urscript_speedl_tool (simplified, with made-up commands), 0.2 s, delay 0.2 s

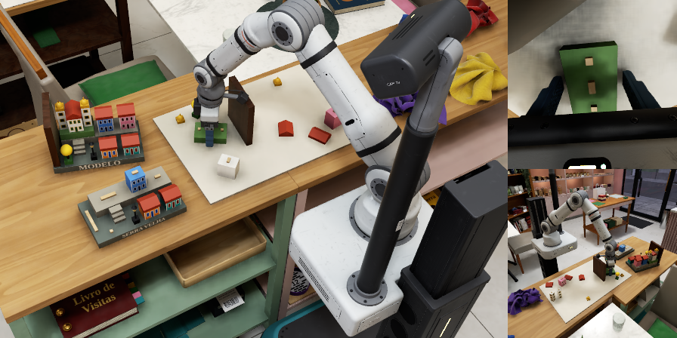R -54 1411 1324, 0 100 0, -1 0 -100, 76. Base. Camera 1437, 4 76 64, 100 -5 0

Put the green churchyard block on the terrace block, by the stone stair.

speedl(in_tool([0.003, 0.003, 0.002, 0.03, -0.03, 0.00]), a=5)
rq_move(171)
set_base([0.000, 0.000, 0.00])
